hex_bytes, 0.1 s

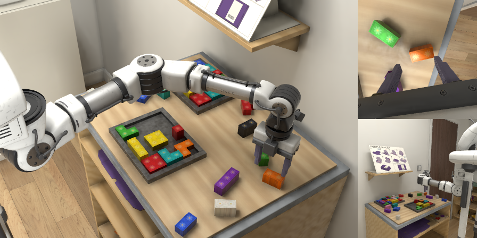R 253 871 814, 0 100 0, 82 0 -57, 69. Base. Camera 953, 0 65 76, 100 0 0

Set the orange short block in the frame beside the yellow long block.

81D8318408008008005F9800800800
